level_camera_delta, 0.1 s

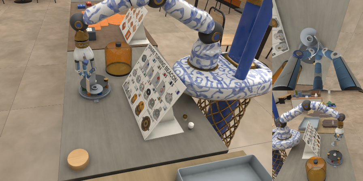R -218 542 832, 1 100 -1, -98 1 21, 0, tips 0 -9 147, 3 4 144, -3 4 145. Base. Camera 722, 2 60 80, 100 -4 0

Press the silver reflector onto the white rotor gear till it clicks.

R500500500500500500506t500517489i487490490m516489487 B500498500
